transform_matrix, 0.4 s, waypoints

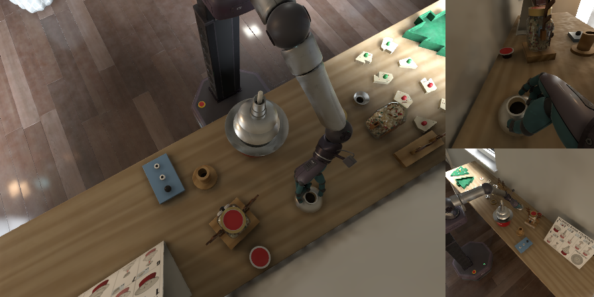R 760 -106 874, 63 -13 -76, -20 -98 0, 36, tips 15 12 124, 15 82 126, 6 44 74, -10 40 66, -21 39 60. Base. Camera 769 -374 1776, -32 10 -94, 48 88 -7
matrix: 0.750 -0.197 0.631 0.760 -0.149 -0.980 -0.129 -0.106 0.644 0.003 -0.765 0.874; gripper: 0.036; thumb: 0.015 0.012 0.124; index: 0.015 0.082 0.126; middle: 0.006 0.044 0.074; ring: -0.010 0.040 0.066; little: -0.021 0.039 0.060
base: 0.000 0.000 0.000

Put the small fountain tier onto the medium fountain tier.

matrix: 0.750 -0.197 0.631 0.760 -0.149 -0.980 -0.129 -0.106 0.644 0.003 -0.765 0.873; gripper: 0.031; thumb: 0.015 0.017 0.124; index: 0.015 0.077 0.126; middle: 0.006 0.044 0.073; ring: -0.010 0.040 0.067
